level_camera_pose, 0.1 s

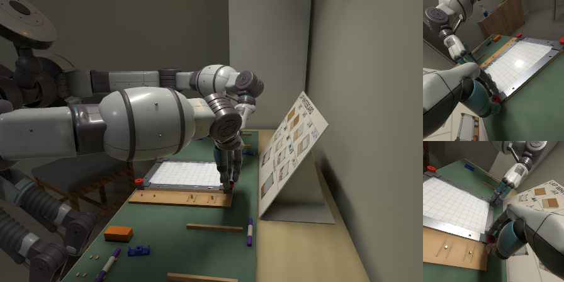R 36 390 743, 1 100 1, 38 -2 93, 25, tips 22 35 153, 34 80 155, 9 81 154. L 71 391 953, -1 100 -1, 36 2 93, 25, tips 22 -35 154, 34 -81 155, 9 -81 154. Base. Camera 1242, -1 34 94, 100 4 0
R509598436501600501538498593025t500500500i500500500m500500500 L518598488499600499536502593025t500500500i500500500m500500500 B500500500

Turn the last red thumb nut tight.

R509598437501600501538498593024i499499500 L517598487500600499536502593023t500498499i500502499
